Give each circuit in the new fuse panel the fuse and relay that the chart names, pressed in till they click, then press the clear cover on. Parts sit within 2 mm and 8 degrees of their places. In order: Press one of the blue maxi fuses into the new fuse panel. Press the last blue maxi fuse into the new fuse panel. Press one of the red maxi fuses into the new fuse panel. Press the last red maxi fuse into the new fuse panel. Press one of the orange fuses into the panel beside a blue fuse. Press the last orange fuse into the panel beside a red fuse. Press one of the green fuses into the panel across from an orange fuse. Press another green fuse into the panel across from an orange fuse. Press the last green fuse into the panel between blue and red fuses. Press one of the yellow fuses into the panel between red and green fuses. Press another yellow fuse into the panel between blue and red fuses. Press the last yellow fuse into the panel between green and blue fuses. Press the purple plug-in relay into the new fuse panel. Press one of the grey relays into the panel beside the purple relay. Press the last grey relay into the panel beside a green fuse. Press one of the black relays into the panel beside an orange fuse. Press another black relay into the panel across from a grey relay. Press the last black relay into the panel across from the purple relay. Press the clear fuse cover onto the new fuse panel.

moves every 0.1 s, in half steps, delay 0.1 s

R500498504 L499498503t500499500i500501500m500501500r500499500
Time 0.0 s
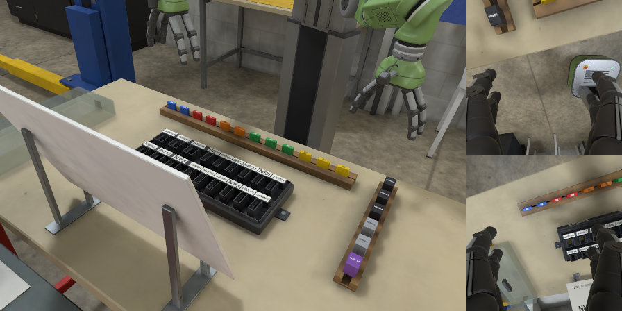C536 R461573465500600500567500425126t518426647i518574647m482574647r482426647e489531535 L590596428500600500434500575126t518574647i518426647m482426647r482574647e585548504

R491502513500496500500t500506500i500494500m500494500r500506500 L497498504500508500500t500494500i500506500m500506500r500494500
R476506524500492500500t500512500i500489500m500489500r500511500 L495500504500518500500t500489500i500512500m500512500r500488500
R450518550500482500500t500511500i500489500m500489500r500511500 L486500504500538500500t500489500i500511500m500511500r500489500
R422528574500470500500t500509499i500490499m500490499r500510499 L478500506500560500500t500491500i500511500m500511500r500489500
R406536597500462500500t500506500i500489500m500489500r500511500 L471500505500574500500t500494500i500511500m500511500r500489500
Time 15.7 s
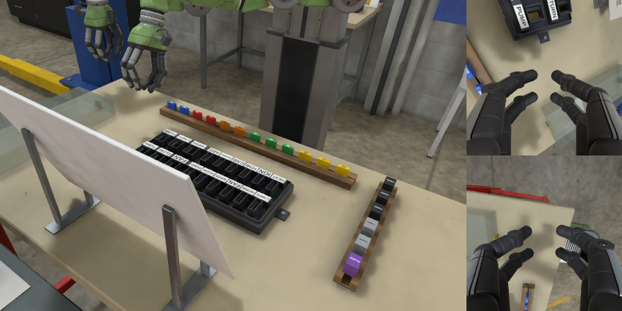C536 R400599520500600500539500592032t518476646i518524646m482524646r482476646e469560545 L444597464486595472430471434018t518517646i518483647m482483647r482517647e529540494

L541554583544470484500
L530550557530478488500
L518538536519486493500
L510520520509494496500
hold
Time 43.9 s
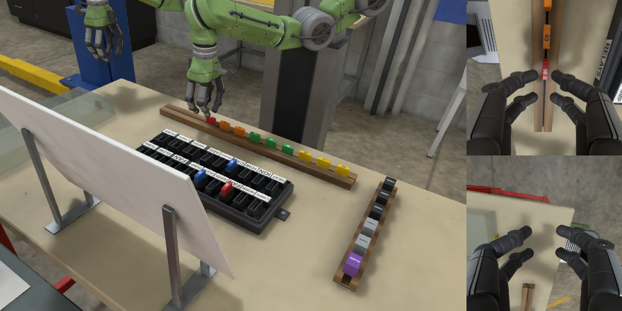C536 R400599520500600500539500592032t518476646i518524646m482524646r482476646e469561545 L482613462500600500446500416017t519516646i518484646m482483646r482517646e552565490

L502520499500502500500t500498500i500502500m500502500r500498500
L504524500t500495500i500504500m500504500r500495500
L504518500i500504500
L503510501t500495500i500504500m500504500r500495500
Lt500495500i500504500m500504500r500495500
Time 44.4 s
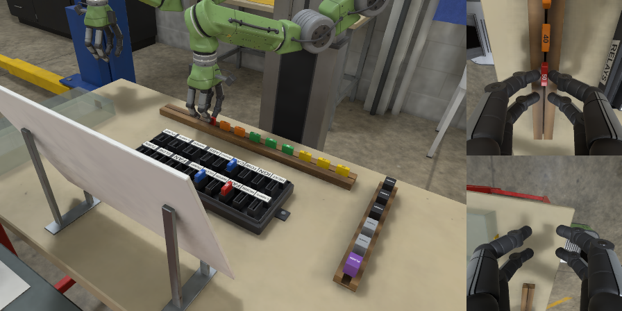C536 R400599520500600500539500592032t518476646i518524646m482524646r482476646e469561545 L482617461500600500445500416008t519511646i518487646m482487646r482512647e553567490

Lt500498500i500505500m500504500r500495500
Lt500501500i500499500m500504500r500495500
Li500499499m500504500r500495500
Lm500504500
Lt500498500i500502500m500501500r500499500
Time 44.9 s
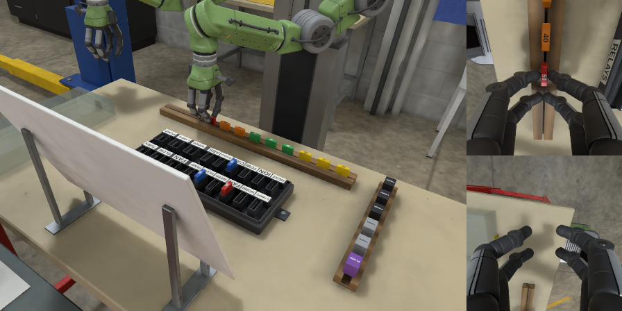C536 R400599520500600500539500592032t518476646i518524646m482524646r482476646e469561545 L482617461500600500445500416009t519511647i518487646m482492647r482506647e553567490

Lt500482491i500525488m500523487r500477486
Lt500468480i500543470m500541468r500458466
L503496501t500461469i500551452m500549451r500451449
L503488501
L503478501m500548453r500452451
L503462501t500463472
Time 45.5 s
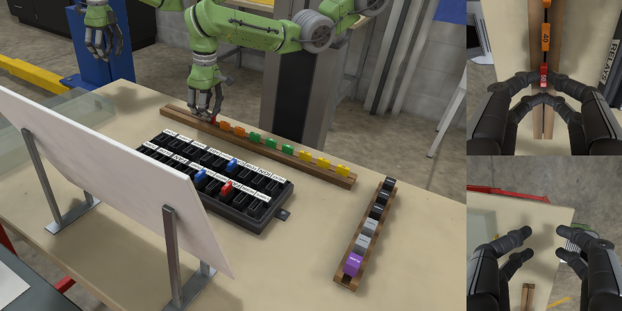C536 R400599520500600500539500592032t518476646i518524646m482524646r482476646e469561545 L482616461500600500445500416002t519507645i518490645m482495645r482503645e553566490

L503452498i500551453
L509444487500508500500
L518446472500520500500
L533456448500538500500
L545468426500554500500
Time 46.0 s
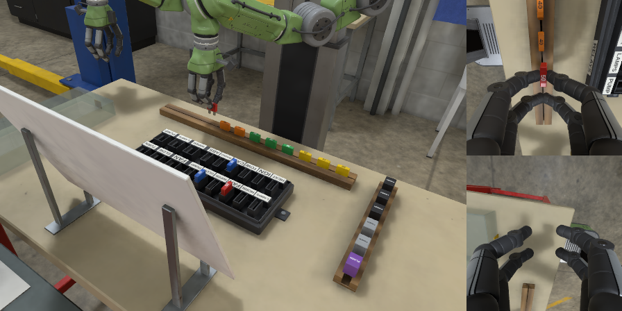C536 R400599520500600500539500592032t518476646i518524646m482524646r482476646e469561545 L483605459500600500440500420002t519507645i518490645m482495645r482503645e552561489

L553484412500562500500
L554494406499566498500
L555500405499568498500
L554498406498568501500
L554498406498568501500
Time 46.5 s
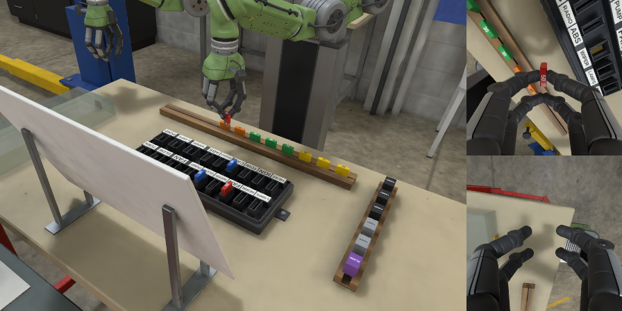C536 R401599520500600500539500592032t518476646i518524646m482524646r482476646e469561545 L496601437500600501407500462002t519507645i518490645m482495645r482503645e556555482

L554498406497568499500
L555498405497568499500
L554500406498566501500
L553504409500564500500
L549510417500560500500
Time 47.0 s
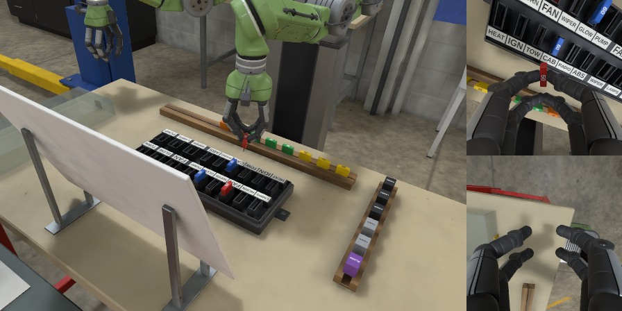C536 R400599520500600500539500592032t518476646i518524646m482524646r482476646e469561545 L509601412500600501402500521002t519507645i518490645m482495645r482503645e557549471

L538516437498546501500
L526520459498532501500
L514520481497516499500
L505514497
L501506502
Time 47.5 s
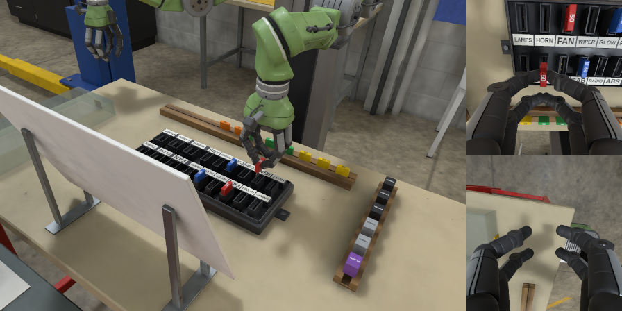C536 R401599520500600500539500592032t518476646i518524646m482524646r482476646e469561545 L517606397500600501416500555002t519507645i518490645m482495645r482503645e558547463

L501502502498500501500
hold
hold
L501506502497502495500
L499514503495504492500t499464473i500551452
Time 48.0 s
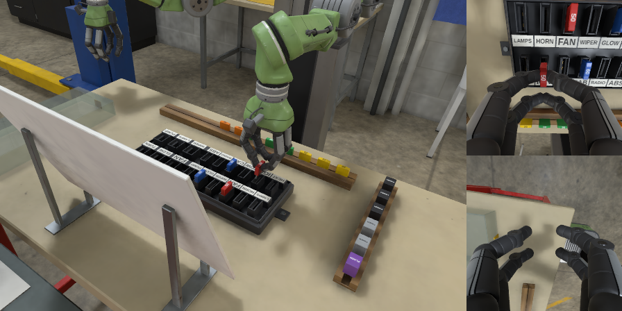C536 R401599520500600500539500592032t518476646i518524646m482524646r482476646e469561545 L517606397500600500416500555002t519507645i518490645m482495645r482503645e558548463

L500518504
L501516502499502498500
L501516502
L503514501
L503508501
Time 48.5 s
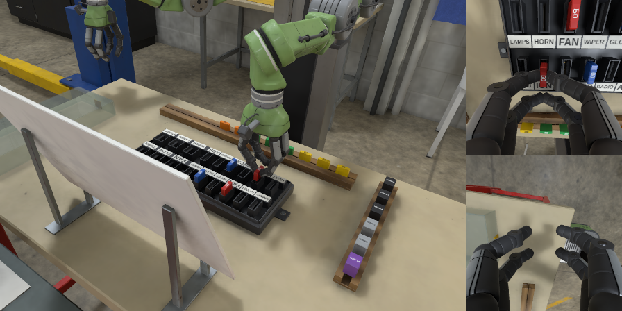C536 R401599520500600500539500592032t518476646i518524646m482524646r482476646e469561545 L517611398504600498417504556002t518507645i518490645m482495645r482503645e557550464

hold
hold
L504504502
L504510502
L504516502
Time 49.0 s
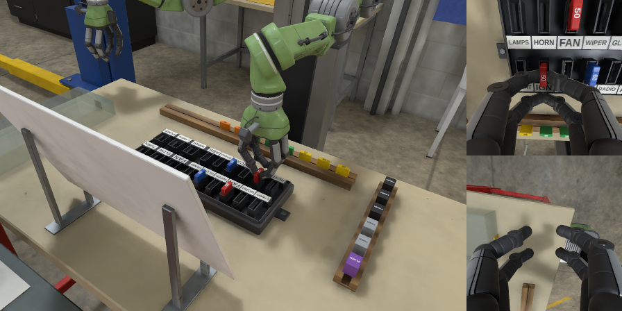C536 R401599520500600500539500592032t518476646i518524646m482524646r482476646e469561545 L517612397504600498417504556002t518507645i518490645m482495645r482503645e557550464

L502522503
L504528502
L504534502
Lt500464472i500551455
hold
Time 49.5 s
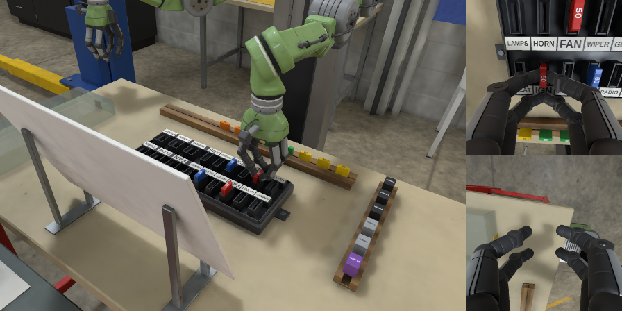C536 R401599520500600500539500592032t518476646i518524646m482524646r482476646e469561545 L517613397503600496417505556001t518507645i518490645m482495645r482503645e557551464

L504526502
hold
L504524502t500471480i500543469m500540468r500460466
L504516502t500489495i500517493m500516492r500484492
L504508502t500501500i500500501m500500501r500500501
L504504502t500501500i500499500m500499500r500501500
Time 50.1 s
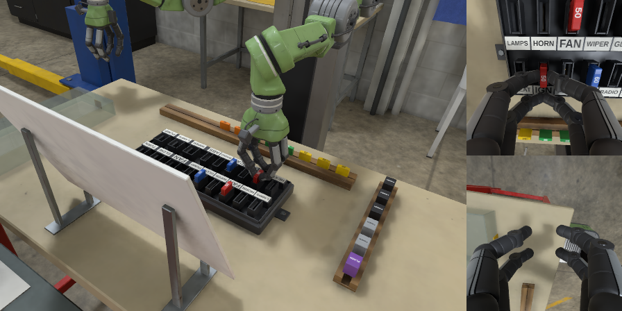C536 R401599520500600500539500592032t518476646i518524646m482524646r482476646e469561545 L517613397503600496417505556004t518509645i518489645m482493646r482504646e557551464

L504502502t500501500i500499500m500499499r500501499
L504496502t500502500i500499499m500499499r500502499
L504492502t500503500i500498500m500498500r500503500
L504478502t500503500i500498500m500498500r500502500
L500464504500498500500m500497500r500503500
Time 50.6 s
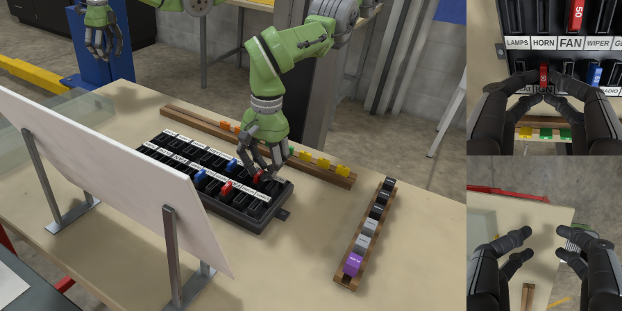C536 R401599520500600500539500592032t518476646i518524646m482524646r482476646e469561545 L517613397504600498417504556010t518512645i518486646m482490646r482507646e557551464

L495458515500490500500t500503501i500498501m500495501r500508501
L489460531500476500500m500495501r500508501
L477474557500456500500t500503501m500496501
L466490581498436501500m500497500r500503500
L460500597498424501500i500499500m500498500
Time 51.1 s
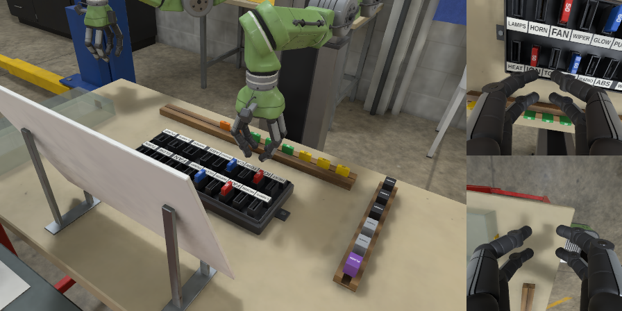C536 R401599520500600500539500592032t518476646i518524646m482524646r482476646e469561545 L513604406504600498407504536016t518516646i518484646m482485646r482516646e557549468

L459500602499420503500r500501500
L458498601501420502500
L458500601501420502500e501516542
L458502601499418503500
L459502602500418504500
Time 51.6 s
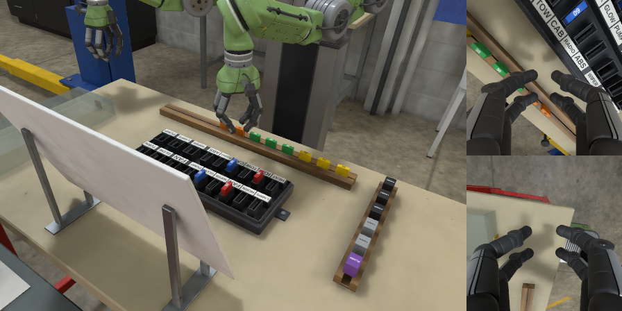C536 R400599520500600500539500592032t518476646i518524646m482524646r482476646e469561545 L501604434503600499409502460018t518517646i518483646m482483646r482516646e558556483

L459508600500422504500
L462516593502428503500
L472528571502444503500
L483532544502462503500
L494530520501482502500
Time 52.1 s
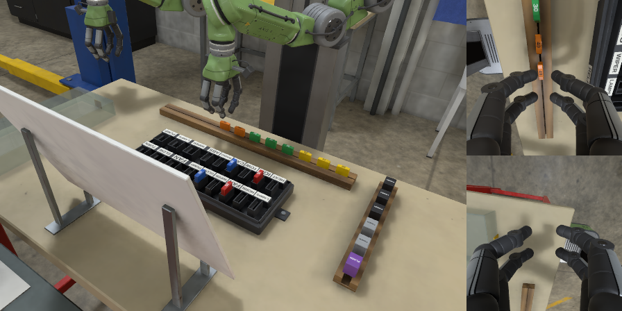C536 R400599520500600500539500592032t518476646i518524646m482524646r482476646e469561545 L492608454501600499442500419018t518517646i518483646m482483646r482517646e559562489

L500524507
hold
hold
hold
L503500501
L503502501
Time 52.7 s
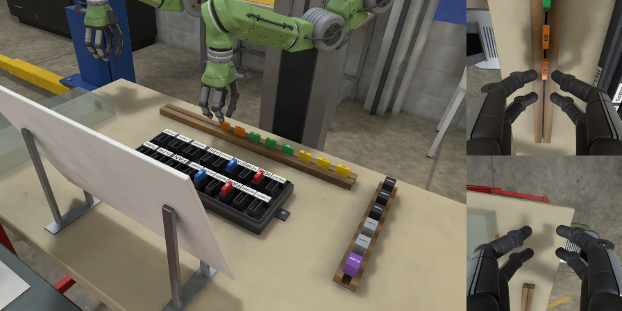C536 R400599520500600500539500592032t518476646i518524646m482524646r482476646e469561545 L492612455500600500446500416018t518517646i518483646m482483646r482517646e559565490

L502512499
L502522499t500498500i500502500m500502500r500498500
L504522500t500496500i500505500m500504500r500496500
L506518501t500496500m500504500r500496500
L503510501t500496500i500505500m500505500r500495500
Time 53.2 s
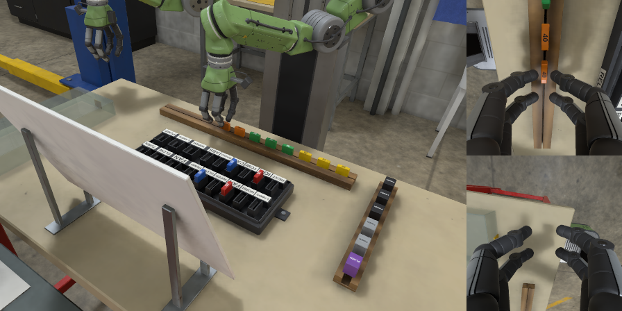C536 R400599520500600500539500592032t518476646i518524646m482524646r482476646e469561545 L492616455500600500445500416014t518515646i518485647m482485646r482515646e559567490

Lt500496500i500505500m500505500r500495500
Lt500496500i500505500m500505500r500495500
Lt500501500i500500499m500505500r500495500
Li500500499m500505500r500495500
Lt500491497i500513495m500510496r500490496
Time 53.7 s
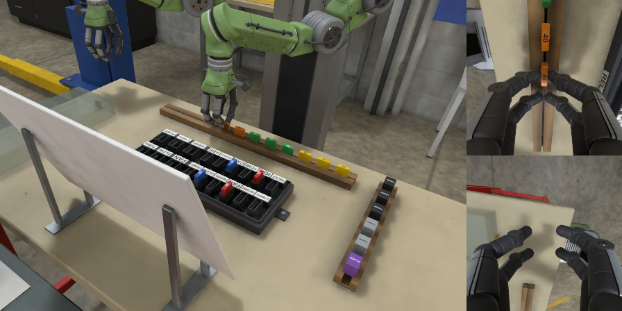C536 R400599520500600500539500592032t518476646i518524646m482524646r482476646e469561545 L492617455500600500445500416007t518511647i518489647m482492647r482508647e559567490

Lt500474486i500535479m500531479r500469479
Lt500463474i500549459m500545458r500455458
Lt500460469i500552451m500548452r500452452
L503496501r500453453
L503488501m500547454
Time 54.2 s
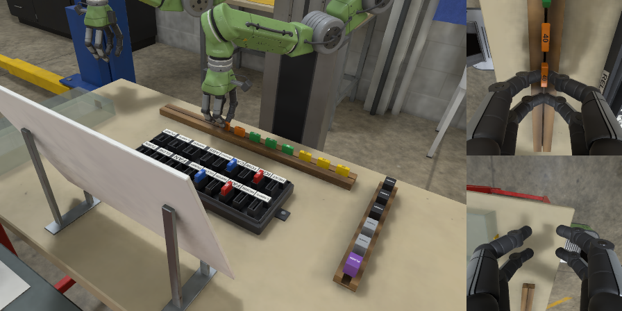C536 R400599520500600500539500592032t518476646i518524646m482524646r482476646e469561545 L492618455500600500445500416002t518508646i518491646m482496645r482504645e559567490

L503478501t501462471
L503464501
L502450499500502500500
L501444490500510500500
L497446476500520500500
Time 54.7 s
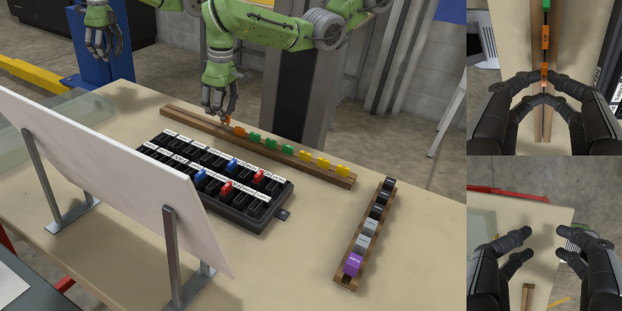C536 R400599520500600500539500592032t518476646i518524646m482524646r482476646e469561545 L492609455500600500444500417002t519508645i518491646m482496645r482504645e558563490

L492456455500536500500
L488468437502552499500
L486484426502562499500
L482492421500566500500
L482498421498568501500
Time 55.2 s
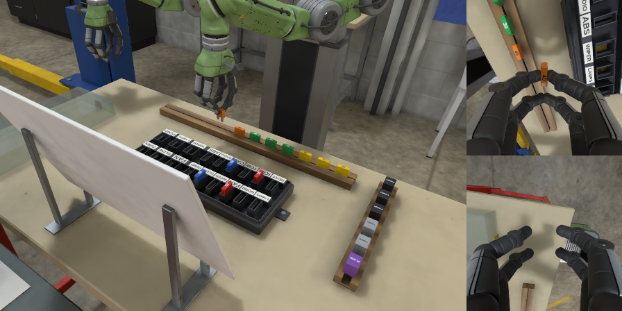C536 R400599520500600500539500592032t518476646i518524646m482524646r482476646e469561545 L489601443501600501419501441002t519508645i518491646m482496645r482504645e552556483

L484498420499568503500
L485498422499568503500
L484498420498568501500
L482500421497568502500
L482500421498566504500
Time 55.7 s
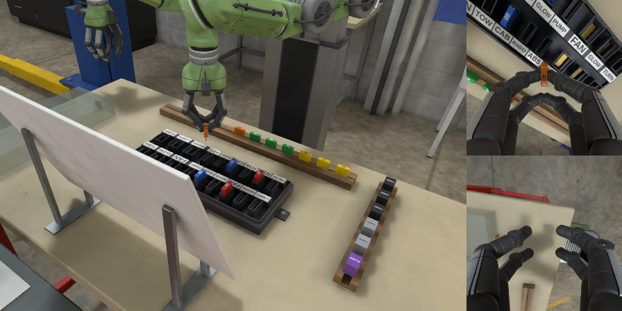C536 R401599520500600500539500592032t518476646i518524646m482524646r482476646e469561545 L483601420501600501400501503002t519508645i518491646m482496645r482504645e541546467

L485504424499564503500
L487510428499560503500
L490518444497546502500
L494522466497532502500
L497520485
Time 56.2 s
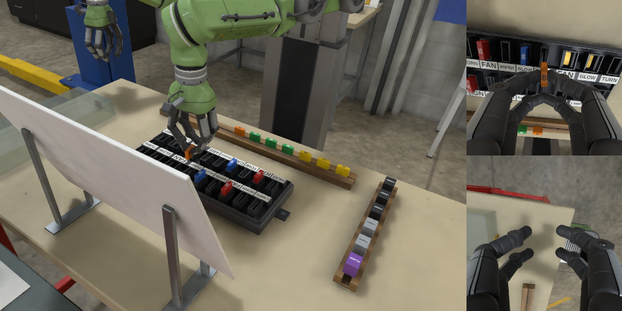C536 R400599520500600500539500592032t518476646i518524646m482524646r482476646e469561545 L480603403501600501412500548002t519508645i518491646m482496645r482504645e535538457

L501514497
L503506501
hold
hold
L503508501500504500500
